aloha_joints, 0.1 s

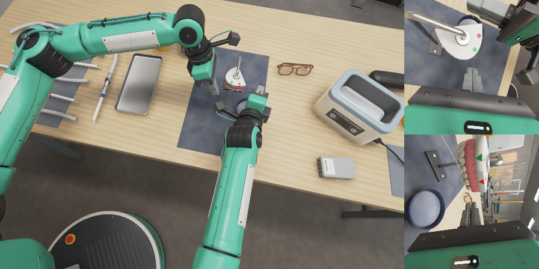R joints 95 -16 -106 35 -104 13 -61, 848 290 905, 70 65 -30, 18 24 95, 1. L joints 103 51 -91 75 109 -80 -5, 721 346 906, 22 -35 -91, -51 -84 20, 0. Torso joints 410. Camera 527 34 1461, 17 33 -93, 91 -41 2
[1.797, 0.888, -1.593, 1.304, 1.899, -1.399, -0.085, 0.00, 1.666, -0.287, -1.847, 0.616, -1.810, 0.234, -1.059, 0.01, 0.410]

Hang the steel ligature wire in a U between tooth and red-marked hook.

[1.775, 0.913, -1.578, 1.334, 1.894, -1.342, -0.093, 0.00, 1.651, -0.286, -1.807, 0.605, -1.707, 0.259, -1.156, 0.03, 0.410]
